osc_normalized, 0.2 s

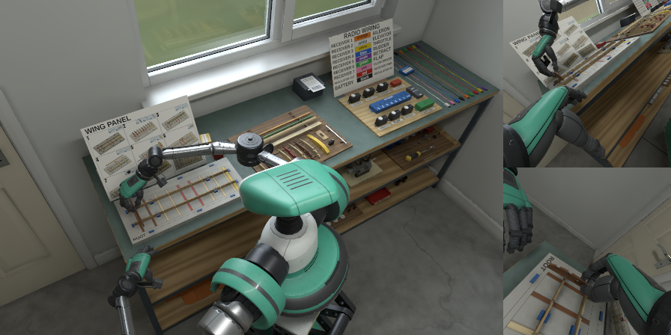R 622 83 933, -1 8 -100, 43 90 7, 0, tips 15 41 124, 24 55 125, 6 55 125, -10 43 56, -22 41 51. L 423 206 873, -4 -36 -93, -62 74 -26, 96, tips 15 12 123, 21 -106 124, 4 -106 125, -13 -107 122, -28 -104 102. Base. Camera -156 567 2106, 34 -57 -75, -84 -55 4

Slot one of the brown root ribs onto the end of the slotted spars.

[0.011, 0.018, -0.001, 0.000, 0.000, 0.000, 1.00, 0.000, 0.000, 0.000, 0.000, 0.000, 0.000, 0.000, 0.000, 0.000, 0.000, 0.000, 0.000, 0.000, 0.000, 0.000, 0.000, 0.000, 0.000, 0.000, 0.000, 0.000, -1.00, 0.000, 0.000, 0.000, 0.000, 0.000, 0.000, 0.000, 0.000, 0.000, 0.000, 0.000, 0.000, 0.000, 0.000, 0.000, 0.000, 0.000, 0.000]
